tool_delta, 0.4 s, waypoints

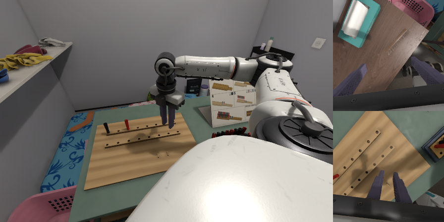R 6 410 437, 3 100 3, 78 -1 -63, 26. L -566 265 -161, 0 100 0, 57 0 82, 128. Base. Head -55 38. Camera 1308, 0 62 79, 100 0 0

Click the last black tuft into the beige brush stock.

R424358498504502455500 L500500500500500500500 B500500500
